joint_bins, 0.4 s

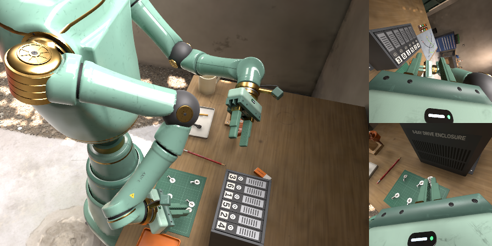R joints 75 -15 143 116 110 130 153, 347 -274 85, 67 43 -60, 50 -86 -5, 6. L joints 42 -6 -32 74 -128 84 -28, 473 -155 300, -8 -94 -33, -59 -22 78, 44. Torso joints 437. Camera 421 -656 882, -12 67 -73, 98 17 0

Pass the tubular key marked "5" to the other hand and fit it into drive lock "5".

169 146 126 144 40 189 79 0 143 113 127 84 140 131 116 79 128
